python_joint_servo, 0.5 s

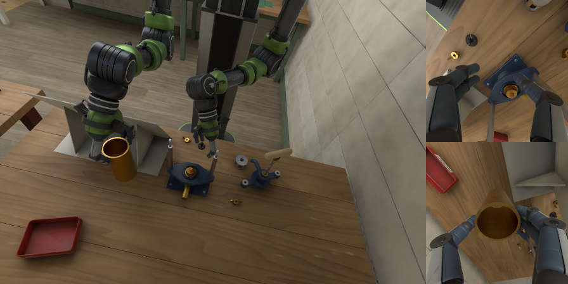R joints -5 17 99 -11 -78 -165, 619 -199 249, 0 0 -100, -98 21 0, 61, tips 0 -40 145, 12 38 146, -12 39 147. L joints -37 2 98 -38 -90 -106, 450 29 126, -2 -1 -100, 76 65 -2, 59, tips 0 39 145, 12 -38 146, -12 -38 147. Torso joints 724. Base. Camera 903 57 742, -62 0 -79, -18 97 14
right.servo_j([-0.079, 0.296, 1.731, -0.189, -1.354, -2.873])
right.gripper.move(0.061)
right.move_thumb(0.000, -0.040, 0.145)
right.move_index(0.012, 0.038, 0.146)
right.move_middle(-0.012, 0.039, 0.147)
left.servo_j([-0.638, 0.035, 1.703, -0.662, -1.562, -1.854])
left.gripper.move(0.059)
left.move_thumb(0.000, 0.039, 0.145)
left.move_index(0.012, -0.038, 0.146)
left.move_middle(-0.012, -0.038, 0.147)
torso.move(0.724)
base.move(0.000, 0.000, 0.000)

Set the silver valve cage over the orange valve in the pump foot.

right.servo_j([-0.079, 0.298, 1.732, -0.189, -1.357, -2.874])
right.gripper.move(0.046)
right.move_thumb(0.000, -0.013, 0.139)
right.move_index(0.012, 0.016, 0.142)
right.move_middle(-0.012, 0.016, 0.142)
left.servo_j([-0.428, -0.227, 1.919, -0.610, -1.347, -2.057])
left.gripper.move(0.060)
left.move_index(0.012, -0.037, 0.146)
